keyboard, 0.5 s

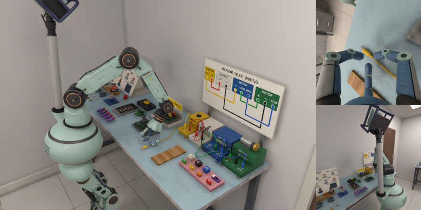R -85 963 1304, -47 84 -26, 75 54 39, 26, tips 0 -21 133, 19 11 133, -18 10 133. Base. Camera 998, -1 48 88, 100 2 0

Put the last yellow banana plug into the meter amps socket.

> a4 f9 s6 i1 q1
